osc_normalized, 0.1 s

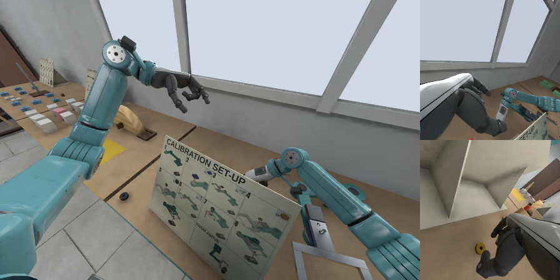R 509 -41 32, 0 0 -100, -11 99 0, 22, tips 17 21 106, 17 73 107, 7 43 74. L 500 172 385, -41 -71 -58, -87 50 0, 43, tips 15 -7 124, 15 -87 126, 6 -43 74. Base. Head 17 39. Camera 159 25 552, 75 23 -63, 29 -96 0

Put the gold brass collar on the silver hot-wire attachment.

[0.000, 0.000, -0.022, 0.000, 0.000, 0.000, 0.53, 0.000, 0.000, 0.000, 0.000, 0.000, 0.000, 0.000, 0.000, 0.000, 0.000, 0.000, 0.000, 0.000, 0.000, 0.000, 0.11, 0.000, 0.000, 0.000, 0.000, 0.000, 0.000, 0.000, 0.000, 0.000, 0.000, 0.000, 0.000, 0.000, 0.000]
